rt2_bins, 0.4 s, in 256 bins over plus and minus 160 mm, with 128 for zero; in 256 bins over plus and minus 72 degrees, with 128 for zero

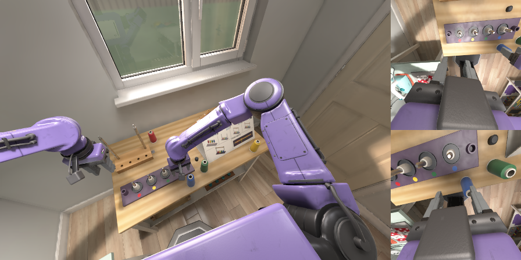R 413 -41 149, 1 1 -100, 10 -99 -1, 66. L 420 227 330, 0 0 -100, -9 -100 0, 40. Base. Camera 124 -25 783, 62 -20 -76, -31 -95 0

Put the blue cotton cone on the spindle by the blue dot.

0 113 107 118 127 127 127 76 128 128 128 128 128 128 147 128 128 128
